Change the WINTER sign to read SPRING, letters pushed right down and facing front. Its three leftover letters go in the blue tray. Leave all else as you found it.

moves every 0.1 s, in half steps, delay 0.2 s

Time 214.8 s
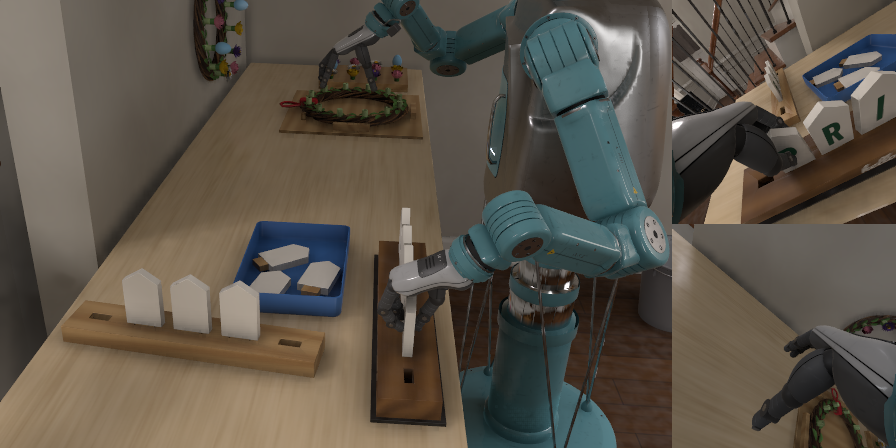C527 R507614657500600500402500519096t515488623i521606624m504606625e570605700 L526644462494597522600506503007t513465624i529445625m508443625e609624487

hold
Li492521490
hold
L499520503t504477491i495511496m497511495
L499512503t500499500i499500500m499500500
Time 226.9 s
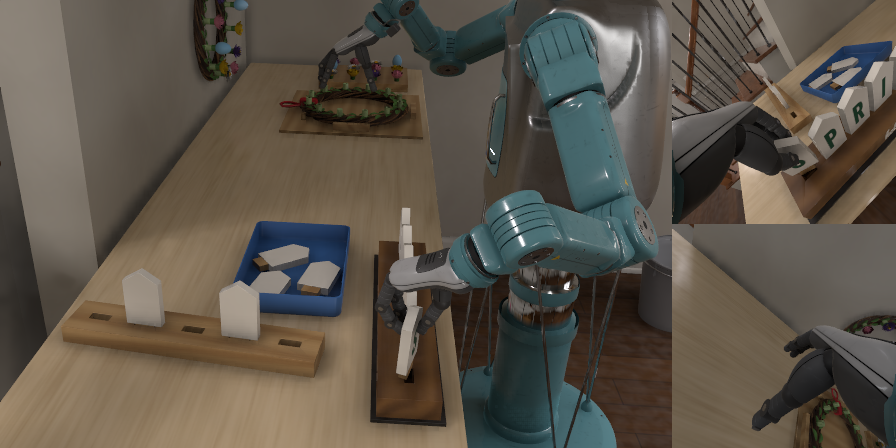C527 R507614657500600500402500519096t515488623i521606624m504606625e570605700 L525634446497598519597508475009t516466625i524443625m506441625e597614473

L501500502496478493500
L501500502496482495500
L501502502499486496500
L501500502499492498500
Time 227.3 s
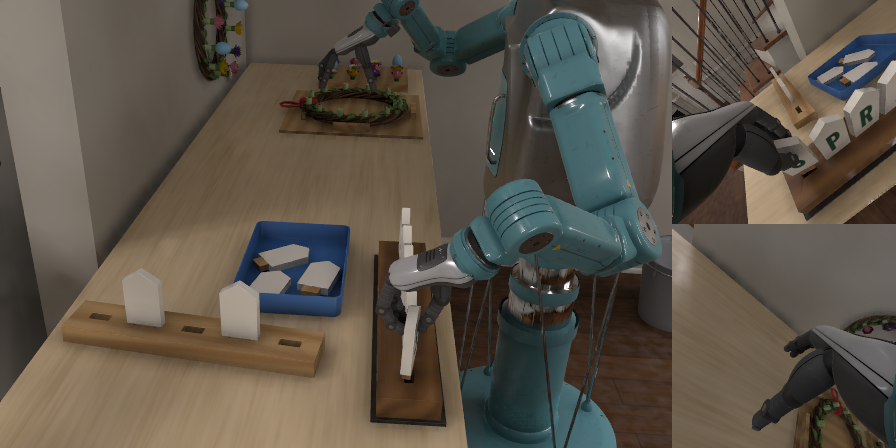C527 R507614657500600500402500519096t515488623i521606624m504606625e570605700 L525634446498599516599504489009t516466625i524443625m506441625e599616474

hold
L500500500
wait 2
L500500500498494501500
L501500502496488501500
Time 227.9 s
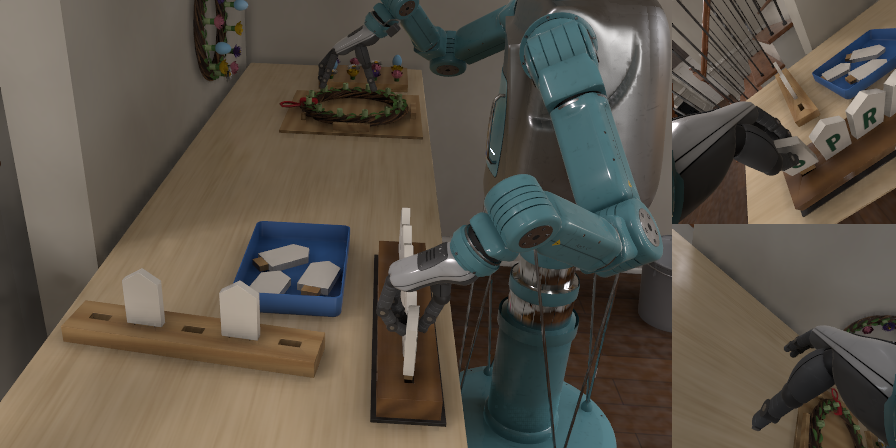C527 R507614657500600500402500519096t515488623i521606624m504606625e570605700 L525634446499599516600503493009t516466625i524443625m506441625e600616475

L501500502494484502500
L501498502494486502500
hold
hold
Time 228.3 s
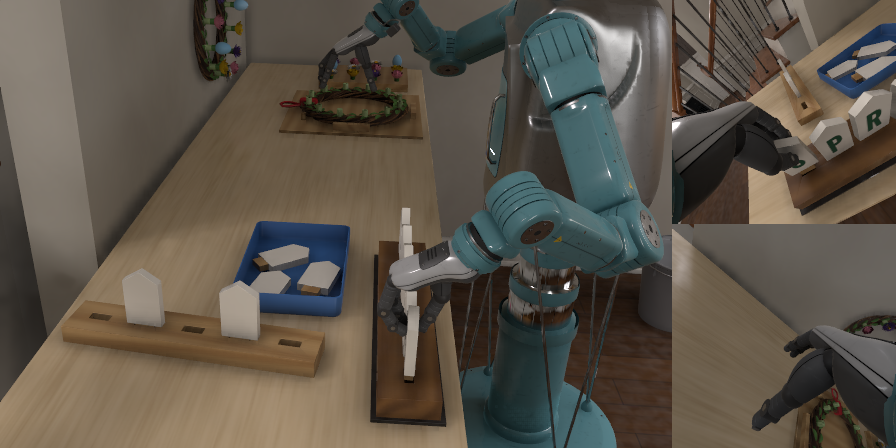C527 R507614657500600500402500519096t515488623i521606624m504606625e570605700 L525634446496599513600503501009t516466625i524443625m506441625e602618477

L499500498500498500500
hold
L500500500
hold
